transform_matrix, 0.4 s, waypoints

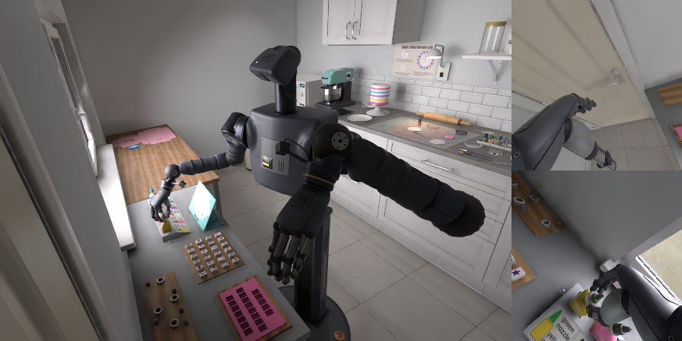R 314 -534 106, 0 0 -100, 100 -2 0, 22, tips 15 27 124, 24 64 126, 6 64 125, -10 42 56, -22 42 51. L 465 325 474, 0 0 -100, -100 0 0, 96, tips 15 12 123, 21 -106 124, 4 -106 125, -13 -107 122, -28 -104 102. Base. Camera 809 578 860, -64 -63 -44, -67 74 -7
right matrix: 0.023 1.000 -0.004 0.314 1.000 -0.023 0.003 -0.534 0.003 -0.004 -1.000 0.106; gripper: 0.022; thumb: 0.015 0.027 0.124; index: 0.024 0.064 0.126; middle: 0.006 0.064 0.125; ring: -0.010 0.042 0.056; little: -0.022 0.042 0.051
left matrix: 0.001 -1.000 0.000 0.465 -1.000 -0.001 0.000 0.325 0.000 0.000 -1.000 0.474; gripper: 0.096; thumb: 0.015 0.012 0.123; index: 0.021 -0.106 0.124; middle: 0.004 -0.106 0.125; ring: -0.013 -0.107 0.122; little: -0.028 -0.104 0.102
base: 0.000 0.000 0.000

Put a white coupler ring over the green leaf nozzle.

right matrix: 0.783 0.622 -0.001 0.315 0.622 -0.783 -0.003 -0.534 -0.003 0.002 -1.000 0.104; gripper: 0.008; thumb: 0.016 0.040 0.121; index: 0.023 0.056 0.124; middle: 0.006 0.057 0.123
left matrix: 0.000 -1.000 0.000 0.466 -1.000 0.000 0.000 0.324 0.000 0.000 -1.000 0.474
